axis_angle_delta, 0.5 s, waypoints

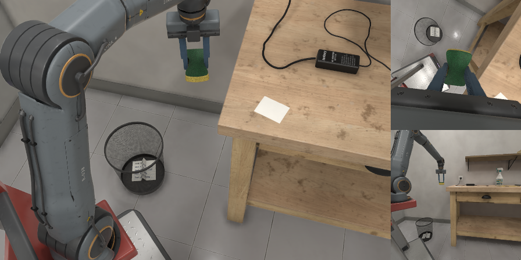R 600 226 847, 0 -1 -100, 83 -55 1, 44. Camera 195 -407 1660, 28 47 -84, 82 -57 -4

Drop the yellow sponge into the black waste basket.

position: -4.8 6.3 -10.0; rotation: 0.10 0.01 -0.99 3.3; gripper: 4.2
